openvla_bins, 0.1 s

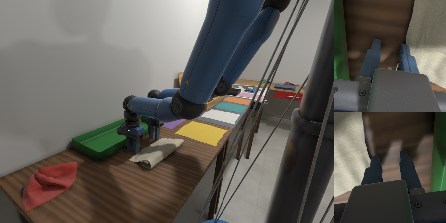R -71 138 951, -4 95 32, -84 -20 50, 30. L -158 179 817, -4 95 32, 84 20 -50, 30. Base. Camera 456, 4 -95 -32

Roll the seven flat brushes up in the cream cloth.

127 126 129 128 128 128 82 126 127 128 128 128 128 82 128 128 128
